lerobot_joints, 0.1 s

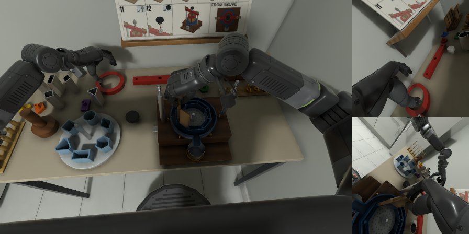R joints 57 38 -58 117 77 -69 -26, 392 -41 187, 17 4 -98, 0 100 4, 4, tips 15 38 124, 23 56 125, 6 57 125, -10 43 56, -22 42 51. L joints 49 47 -46 88 70 -47 -10, 588 230 150, 21 -15 -97, -79 56 -26, 70, tips 15 -4 124, 23 -89 125, 6 -89 125, -10 -41 65, -22 -39 59. Torso joints 308. Base. Head -4 57. Camera 76 -4 623, 51 -4 -86, -8 -100 0
{"right_j1.pos": 57.5, "right_j2.pos": 38.3, "right_j3.pos": -58.1, "right_j4.pos": 117.1, "right_j5.pos": 76.5, "right_j6.pos": -69.3, "right_j7.pos": -25.8, "right_grip.pos": 4, "right_thumb_x.pos": 14.5, "right_thumb_y.pos": 37.8, "right_thumb_z.pos": 124.2, "right_index_x.pos": 23.3, "right_index_y.pos": 56.4, "right_index_z.pos": 125.5, "right_middle_x.pos": 5.5, "right_middle_y.pos": 56.9, "right_middle_z.pos": 125.3, "right_ring_x.pos": -10.0, "right_ring_y.pos": 42.8, "right_ring_z.pos": 55.9, "right_little_x.pos": -22.0, "right_little_y.pos": 41.9, "right_little_z.pos": 50.6, "left_j1.pos": 48.9, "left_j2.pos": 47.3, "left_j3.pos": -45.8, "left_j4.pos": 88.5, "left_j5.pos": 69.5, "left_j6.pos": -46.8, "left_j7.pos": -9.6, "left_grip.pos": 73, "left_thumb_x.pos": 15.0, "left_thumb_y.pos": -4.1, "left_thumb_z.pos": 124.4, "left_index_x.pos": 23.4, "left_index_y.pos": -89.0, "left_index_z.pos": 125.3, "left_middle_x.pos": 6.1, "left_middle_y.pos": -89.1, "left_middle_z.pos": 125.2, "left_ring_x.pos": -9.6, "left_ring_y.pos": -40.5, "left_ring_z.pos": 65.5, "left_little_x.pos": -21.7, "left_little_y.pos": -39.4, "left_little_z.pos": 59.1, "t1.pos": 307.9, "forward.pos": 0.0, "left.pos": 0.0, "turn_left.pos": 0.0, "pan.pos": -4.3, "tilt.pos": 57.3}

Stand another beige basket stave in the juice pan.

{"right_j1.pos": 56.8, "right_j2.pos": 38.5, "right_j3.pos": -58.4, "right_j4.pos": 116.9, "right_j5.pos": 75.9, "right_j6.pos": -68.7, "right_j7.pos": -26.1, "right_grip.pos": 0, "right_thumb_x.pos": 16.8, "right_thumb_y.pos": 55.2, "right_thumb_z.pos": 117.9, "right_index_x.pos": 21.5, "right_index_y.pos": 46.8, "right_index_z.pos": 121.7, "right_middle_x.pos": 5.3, "right_middle_y.pos": 49.1, "right_middle_z.pos": 121.7, "right_ring_x.pos": -10.1, "right_ring_y.pos": 43.0, "right_ring_z.pos": 55.8, "right_little_x.pos": -21.3, "right_little_y.pos": 41.1, "right_little_z.pos": 51.0, "left_j1.pos": 48.9, "left_j2.pos": 47.3, "left_j3.pos": -45.8, "left_j4.pos": 88.5, "left_j5.pos": 69.5, "left_j6.pos": -46.8, "left_j7.pos": -9.6, "left_grip.pos": 73, "left_thumb_x.pos": 15.1, "left_thumb_y.pos": -4.8, "left_thumb_z.pos": 124.3, "left_index_x.pos": 23.4, "left_index_y.pos": -88.9, "left_index_z.pos": 125.3, "left_middle_x.pos": 6.1, "left_middle_y.pos": -88.8, "left_middle_z.pos": 125.2, "left_ring_x.pos": -9.6, "left_ring_y.pos": -40.5, "left_ring_z.pos": 65.0, "left_little_x.pos": -21.5, "left_little_y.pos": -39.4, "left_little_z.pos": 59.1, "t1.pos": 307.9, "forward.pos": -0.1, "left.pos": -0.1, "turn_left.pos": 0.0, "pan.pos": -4.3, "tilt.pos": 57.3}
